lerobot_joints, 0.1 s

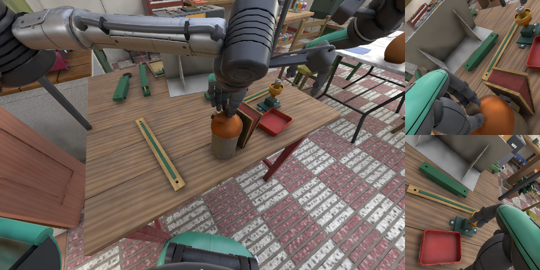R joints 109 60 -82 103 -98 71 -156, 568 -212 215, 0 -2 -100, 94 35 -1, 85, tips 15 -3 125, 24 97 126, 7 97 125, -10 41 66, -21 39 60. L joints 117 25 -91 119 66 -95 99, 450 -10 188, 7 1 -100, -99 -13 -7, 11, tips 16 -31 124, 21 -57 126, 4 -57 124, -13 -52 122, -27 -53 109. Torso joints 203. Base. Head 9 40. Camera 156 13 426, 63 11 -77, 15 -99 -3
{"right_j1.pos": 108.5, "right_j2.pos": 59.7, "right_j3.pos": -81.8, "right_j4.pos": 102.6, "right_j5.pos": -97.6, "right_j6.pos": 71.2, "right_j7.pos": -155.8, "right_grip.pos": 89, "right_thumb_x.pos": 15.2, "right_thumb_y.pos": -3.2, "right_thumb_z.pos": 124.7, "right_index_x.pos": 23.5, "right_index_y.pos": 97.1, "right_index_z.pos": 125.7, "right_middle_x.pos": 6.6, "right_middle_y.pos": 96.8, "right_middle_z.pos": 125.5, "right_ring_x.pos": -9.7, "right_ring_y.pos": 40.7, "right_ring_z.pos": 65.7, "right_little_x.pos": -21.4, "right_little_y.pos": 38.7, "right_little_z.pos": 59.8, "left_j1.pos": 117.0, "left_j2.pos": 25.5, "left_j3.pos": -90.9, "left_j4.pos": 119.2, "left_j5.pos": 66.4, "left_j6.pos": -95.5, "left_j7.pos": 99.4, "left_grip.pos": 11, "left_thumb_x.pos": 15.9, "left_thumb_y.pos": -31.0, "left_thumb_z.pos": 124.3, "left_index_x.pos": 20.9, "left_index_y.pos": -56.6, "left_index_z.pos": 125.5, "left_middle_x.pos": 3.6, "left_middle_y.pos": -56.7, "left_middle_z.pos": 124.5, "left_ring_x.pos": -12.8, "left_ring_y.pos": -51.5, "left_ring_z.pos": 122.1, "left_little_x.pos": -27.2, "left_little_y.pos": -53.4, "left_little_z.pos": 109.4, "t1.pos": 202.6, "forward.pos": 0.0, "left.pos": 0.0, "turn_left.pos": 0.0, "pan.pos": 8.6, "tilt.pos": 40.2}

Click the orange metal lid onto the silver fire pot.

{"right_j1.pos": 108.6, "right_j2.pos": 59.5, "right_j3.pos": -81.7, "right_j4.pos": 102.2, "right_j5.pos": -97.5, "right_j6.pos": 71.2, "right_j7.pos": -155.9, "right_grip.pos": 89, "right_thumb_x.pos": 15.0, "right_thumb_y.pos": -3.5, "right_thumb_z.pos": 124.7, "right_index_x.pos": 23.6, "right_index_y.pos": 97.7, "right_index_z.pos": 125.8, "right_middle_x.pos": 6.5, "right_middle_y.pos": 97.0, "right_middle_z.pos": 125.5, "right_ring_x.pos": -9.7, "right_ring_y.pos": 40.6, "right_ring_z.pos": 65.4, "right_little_x.pos": -21.2, "right_little_y.pos": 38.7, "right_little_z.pos": 59.3, "left_j1.pos": 116.9, "left_j2.pos": 25.5, "left_j3.pos": -90.9, "left_j4.pos": 118.9, "left_j5.pos": 66.6, "left_j6.pos": -95.3, "left_j7.pos": 99.0, "left_grip.pos": 0, "left_thumb_x.pos": 15.9, "left_thumb_y.pos": -41.0, "left_thumb_z.pos": 121.3, "left_index_x.pos": 21.0, "left_index_y.pos": -51.6, "left_index_z.pos": 123.5, "left_middle_x.pos": 4.6, "left_middle_y.pos": -53.7, "left_middle_z.pos": 123.5, "left_ring_x.pos": -12.7, "left_ring_y.pos": -51.6, "left_ring_z.pos": 122.1, "left_little_x.pos": -27.0, "left_little_y.pos": -53.3, "left_little_z.pos": 109.4, "t1.pos": 201.9, "forward.pos": 0.1, "left.pos": -0.2, "turn_left.pos": 0.0, "pan.pos": 8.6, "tilt.pos": 40.0}
